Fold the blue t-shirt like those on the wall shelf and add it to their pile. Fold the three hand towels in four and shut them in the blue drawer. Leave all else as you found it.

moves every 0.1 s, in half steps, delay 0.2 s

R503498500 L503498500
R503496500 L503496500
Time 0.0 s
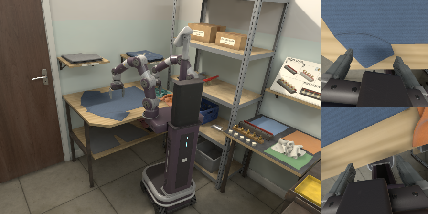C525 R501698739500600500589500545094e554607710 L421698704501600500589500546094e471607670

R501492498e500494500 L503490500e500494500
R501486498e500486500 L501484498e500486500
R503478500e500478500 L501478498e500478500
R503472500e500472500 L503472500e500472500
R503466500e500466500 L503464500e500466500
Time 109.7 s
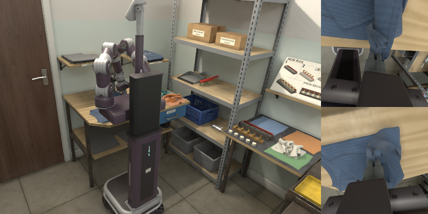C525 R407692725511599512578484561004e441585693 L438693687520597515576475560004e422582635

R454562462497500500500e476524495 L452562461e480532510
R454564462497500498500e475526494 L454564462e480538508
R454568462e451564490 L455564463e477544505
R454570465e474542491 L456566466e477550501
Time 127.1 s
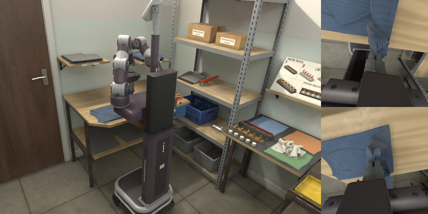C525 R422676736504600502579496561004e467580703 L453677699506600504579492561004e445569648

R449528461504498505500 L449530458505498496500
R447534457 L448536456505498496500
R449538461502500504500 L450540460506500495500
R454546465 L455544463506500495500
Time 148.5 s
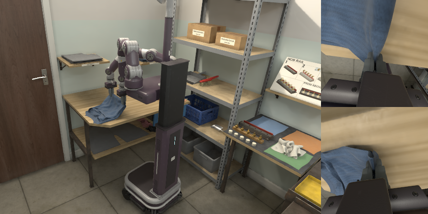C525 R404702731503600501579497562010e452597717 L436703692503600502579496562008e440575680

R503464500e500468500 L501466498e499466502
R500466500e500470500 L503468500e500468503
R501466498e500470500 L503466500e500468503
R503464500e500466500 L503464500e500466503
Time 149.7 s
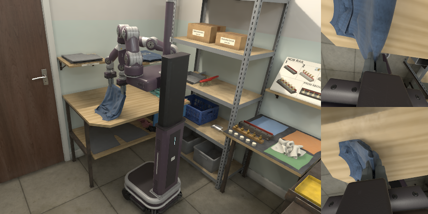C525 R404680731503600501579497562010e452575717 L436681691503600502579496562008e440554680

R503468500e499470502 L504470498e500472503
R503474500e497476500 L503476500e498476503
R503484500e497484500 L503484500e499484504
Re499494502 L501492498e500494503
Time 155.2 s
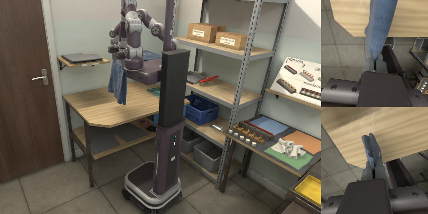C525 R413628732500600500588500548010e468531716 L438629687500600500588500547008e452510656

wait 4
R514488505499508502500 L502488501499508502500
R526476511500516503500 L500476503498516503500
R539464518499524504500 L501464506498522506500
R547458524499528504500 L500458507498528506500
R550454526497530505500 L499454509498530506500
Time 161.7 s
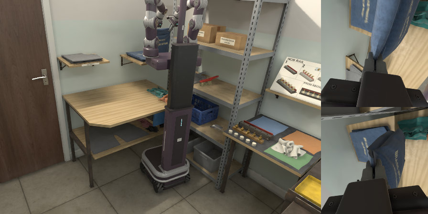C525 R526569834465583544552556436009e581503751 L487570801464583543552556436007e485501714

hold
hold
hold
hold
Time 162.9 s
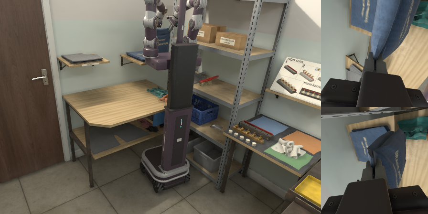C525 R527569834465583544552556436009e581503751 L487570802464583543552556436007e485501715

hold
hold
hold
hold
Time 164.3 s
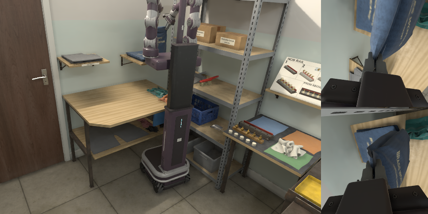C525 R517568848466583543552555435009e571501768 L477569816466583543552555435007e489501726

R463522545500502500500 L463522545
R465526546 L463524548
R465528546 L465526546
R465530542500500500500 L465530542499502502500
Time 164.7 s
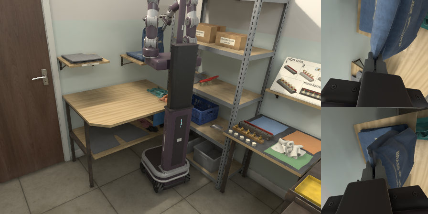C525 R509572858466584543552555434009e563502780 L469573826466584543552554435007e488502737

R467532540 L467532540
R469536537 L469536540500500500500
R470540535 L470538538
R472542536500500500500 L470540538
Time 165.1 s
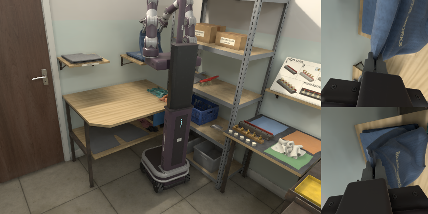C525 R502579868467584542553554434009e556506790 L461580836466584542552554434007e486505748

R470542538 L469542537
R469542537 L472542536500502500500
R470542535 L472542536
R472542536500502500500 L472542536500500500500
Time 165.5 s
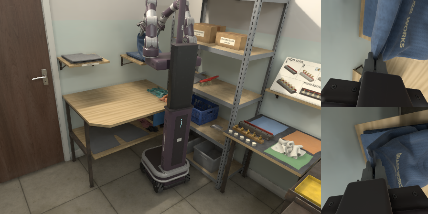C525 R494589877467585542553553434009e549511800 L454590845467585541553553433007e483510759

R472542536 L472542536500500500500
R473542535500500500500 L472542536
R473542535500500500500 L472542536500500500500
R473540535498500499500 L472542536498500499500
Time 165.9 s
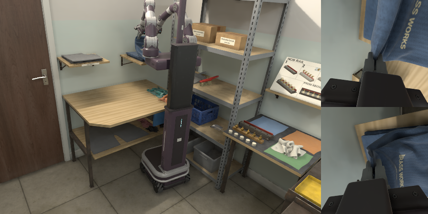C525 R489598884468585541553552433009e542519810 L448598852468585541553552433007e479517769

R471540533 L473542535
R471542533 L473542535500502500500
R473542535500502500500 L473542535500502500500
R473542535 L473542535
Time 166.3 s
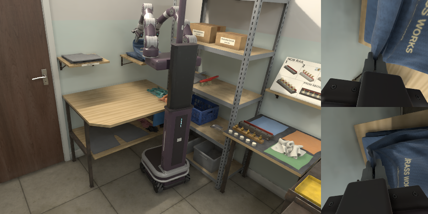C525 R482607892469586540554550433009e536529818 L442608860468586539554550432007e475526778

R473542535500500500500 L473542535498500499500
R473544535498500499500 L474542536
R474542533 L476540534
R480532525 L479534526
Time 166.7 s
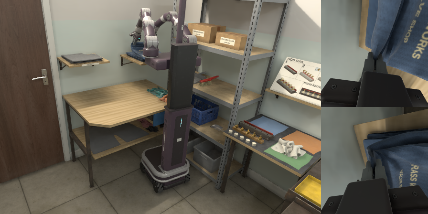C525 R476616900470587539554549432009e530543825 L436617868469587538554549432007e471536786

R487520515 L486522517
R494508505 L495508507500500500500
hold
hold
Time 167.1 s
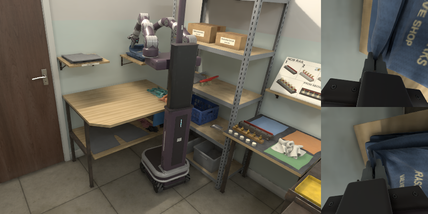C525 R472623905470588538554548431009e528551828 L432624873470587538554548431007e468544790

hold
hold
hold
hold
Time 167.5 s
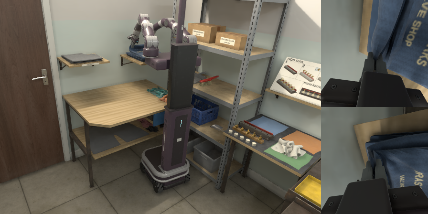C525 R472623905470587539554549432009e528551828 L432624873470588538554548431007e468544790

hold
R500502500 L500502500
R497506505 L497506505
R495510511 L493510513501502498500
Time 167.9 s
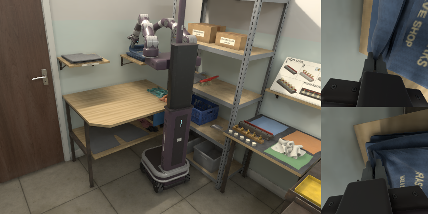C525 R472623905470587538554549432009e527552829 L432624873470588538554548431007e468544791

R492514514499500502500 L491512516
R492516519 L490516517
R493514517500500500500 L493514517502500501500
R495510511 L495510511
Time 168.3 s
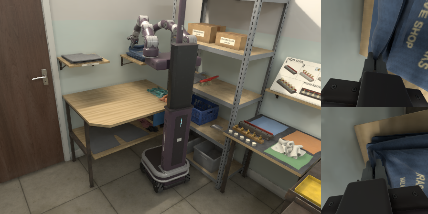C525 R470626908470588538554548431009e526560831 L430627876471588538555548431007e467550793

R498508506 L498506506
hold
hold
hold
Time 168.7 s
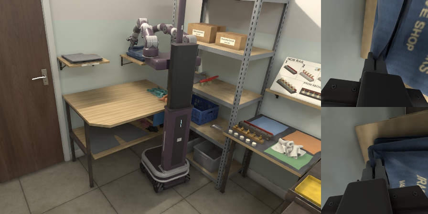C525 R469629911470588537554548431009e525568833 L429629879470587538555548432007e466554794

hold
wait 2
R503498495
R505498493
hold
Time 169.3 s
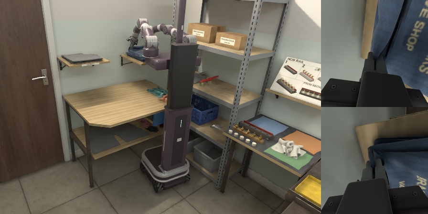C525 R469629911470588538554548431009e525567833 L429629879470587538554549432007e466554794

R505498493
hold
hold
hold
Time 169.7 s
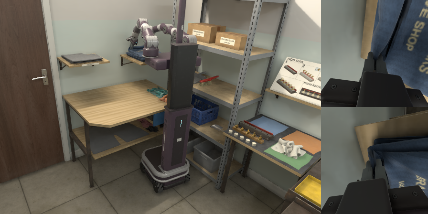C525 R469629911470588538554548431009e526566832 L429629879470587538554549432007e466554794

hold
R502496497502500501510 L500496497502500501506
R501494498502500501520 L500494497502500501521
R501490498503500502500 L500492497502500504500
R500490497505500503509 L500490500502500504510
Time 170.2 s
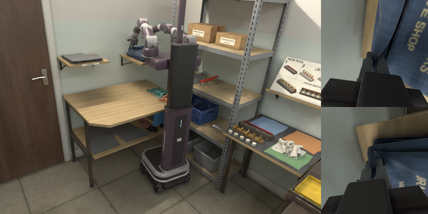C525 R469628911470587538554549432029e526566832 L429629879470587539554549432028e466553794

R496488502507500505500 L498488503507500505500
R493486507508500506500 L493486507510500507500
R489486512511500508500 L487486511511500508500
R488482513513500512500 L487482515513500509500
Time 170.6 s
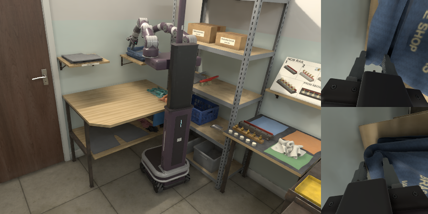C525 R468626913467585542553553434038e526563832 L427627881466584542552554434038e467552794

R489470509512500511500 L489468512513500509500
R493454503510500507500 L493454503509500509500
R500442493507500505500 L499444492505500506500
R507436483 L506440482502500501500
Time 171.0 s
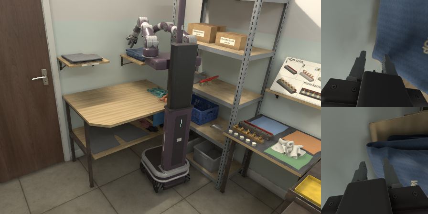C525 R465621915461579548549562439038e526559831 L425621884461578549548562438038e467549793

R517440473497500498500 L517440473497500498500
R522444466493500495500 L523444467493500495500
R527446463492500494500 L526448464492500494500
R527450465493500493500 L526450464492500494500
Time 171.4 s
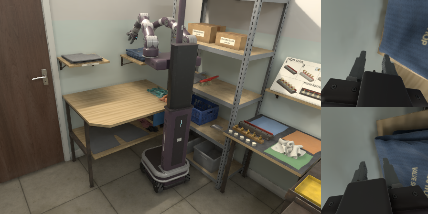C525 R468608911462579548549561438038e529547827 L427609879462579548549561438038e469539788

R523460472493500493500 L522458469492500494500
R516470477493500495500 L516470477
R509484487 L508486489497500498500
hold
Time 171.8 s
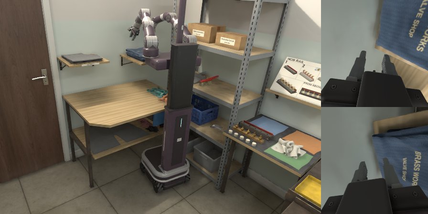C525 R472600905465582544551557436038e532539823 L432601873465582545551557435038e471532783

hold
hold
hold
hold
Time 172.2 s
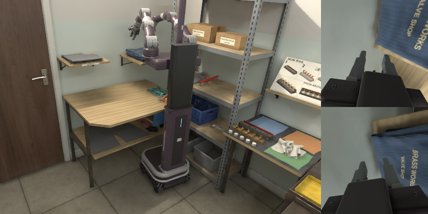C525 R473600905465583544552556435038e532538823 L432601874465583544551556435038e471532783

R501496496 L502496494
L502496494
hold
L502498497
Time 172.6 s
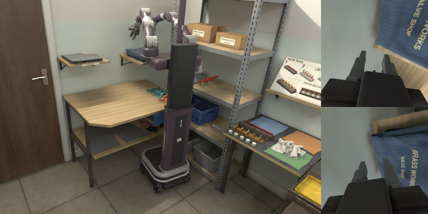C525 R473599905465583544552556435038e532538823 L432600873465583544551556435038e471532783

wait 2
R514490480498500499505 L512492479498500499505
R528484464497500498511 L525484461498500496510
R542474444495500497500 L539476442496500495500
R552472431493500495506 L548472429493500495516
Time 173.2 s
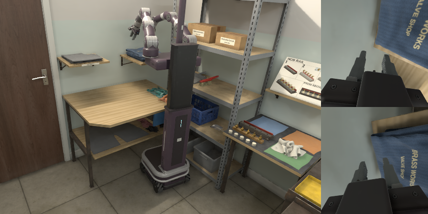C525 R474599903466583543552555435049e534534821 L434600871466583543551555434038e473528780

R557468427495500494500 L552472424493500495500
R557470430493500493506 L551472426492500494522
R554472431492500494500 L550474427492500494500
R554474431492500494506 L548474429492498494506
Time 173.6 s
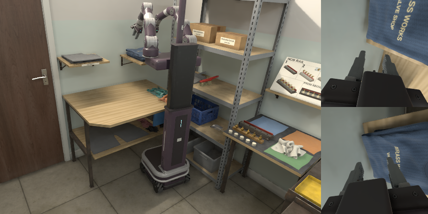C525 R485593890468586541554552433061e541520811 L443594857468585541553552433060e478517769

R554472431492500494500 L548474426492498494500
R556470429492500494506 L550472423490500493506
R556470429492500494500 L552470424492500494500
R554472431493500493500 L551472426492500494500
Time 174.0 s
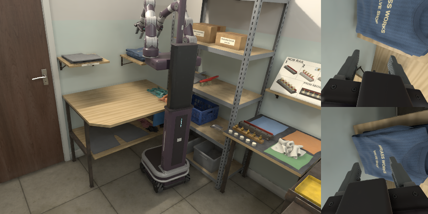C525 R496587876471588536555547431073e550510799 L454588843471588537555547431072e483509756

R542478444493500493500 L539478442493500495500
R530484462 L527486458493500495500
R514492480 L512494479
R505496493498500499503 L505498493498500499503
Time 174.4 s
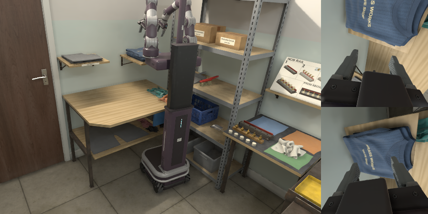C525 R506582863474591533557542429073e557506790 L463583830474591533556542429072e486505746

hold
hold
hold
R501498496
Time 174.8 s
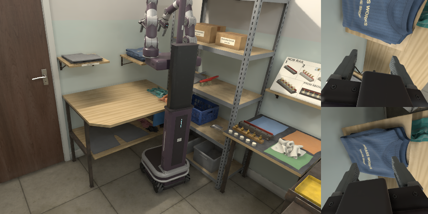C525 R507582862475591532557541429076e557505789 L464583828475591532557541429075e486504745

hold
hold
hold
hold
